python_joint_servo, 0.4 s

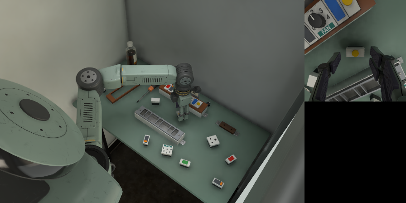R joints -53 98 92 100 83 87 -16, 740 29 58, 0 0 -100, -51 -86 0, 62. Torso joints 604. Base. Camera 94 -374 1130, 45 40 -80, 65 -76 -1
arm.servo_j([-0.933, 1.703, 1.599, 1.748, 1.443, 1.519, -0.271])
arm.gripper.move(0.062)
torso.move(0.604)
base.move(0.000, 0.000, 0.000)

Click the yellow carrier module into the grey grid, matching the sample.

arm.servo_j([-0.932, 1.681, 1.627, 1.752, 1.471, 1.494, -0.275])
